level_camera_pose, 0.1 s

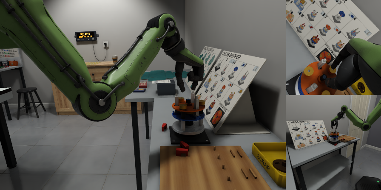R 146 170 665, 0 100 0, 93 0 36, 14, tips 15 26 124, 15 66 126, 6 44 74, -10 40 66. Base. Camera 352, -1 27 96, 100 5 0
R537543416500600500593500536014t500500500i500500500m500500500r500500500 B500500500

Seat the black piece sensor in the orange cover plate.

R537543416500600500593500536009t500504500i500494500
